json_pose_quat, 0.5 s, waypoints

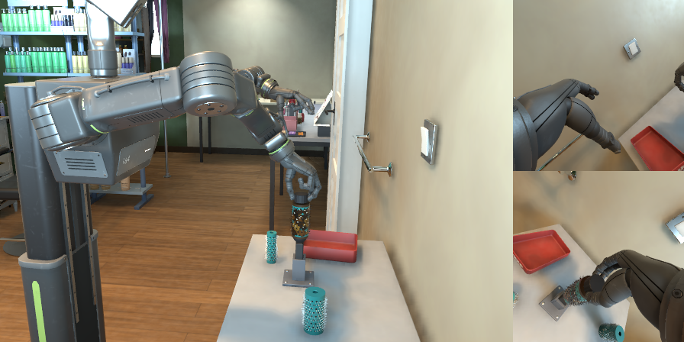R 517 83 231, -1 0 -100, 97 23 -1, 28, tips 13 19 105, 20 59 105, 5 60 105, -8 34 55, -18 33 49. L 473 346 390, 39 -27 -88, -89 16 -43, 81, tips 13 11 103, 20 -89 104, 5 -89 105, -8 -34 56, -18 -33 50. Base. Camera 600 -982 573, -18 95 -25, 98 18 1
{"right": {"position": [0.517, 0.083, 0.231], "rotation": [0.003, -0.620, -0.784, 0.003], "gripper": 0.028, "thumb": [0.013, 0.019, 0.105], "index": [0.020, 0.059, 0.105], "middle": [0.005, 0.060, 0.105], "ring": [-0.008, 0.034, 0.055], "little": [-0.018, 0.033, 0.049]}, "left": {"position": [0.473, 0.346, 0.390], "rotation": [0.069, -0.607, 0.757, -0.232], "gripper": 0.081, "thumb": [0.013, 0.011, 0.103], "index": [0.020, -0.089, 0.104], "middle": [0.005, -0.089, 0.105], "ring": [-0.008, -0.034, 0.056], "little": [-0.018, -0.033, 0.050]}, "base": [0.000, 0.000, 0.000]}

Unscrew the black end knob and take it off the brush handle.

{"right": {"position": [0.516, 0.083, 0.232], "rotation": [0.000, -0.112, -0.994, 0.002], "gripper": 0.011, "thumb": [0.014, 0.040, 0.098], "index": [0.019, 0.049, 0.103], "middle": [0.005, 0.050, 0.102], "ring": [-0.008, 0.034, 0.051], "little": [-0.017, 0.033, 0.046]}, "left": {"thumb": [0.013, 0.010, 0.103], "middle": [0.005, -0.090, 0.105], "ring": [-0.009, -0.034, 0.056], "little": [-0.017, -0.033, 0.050]}}
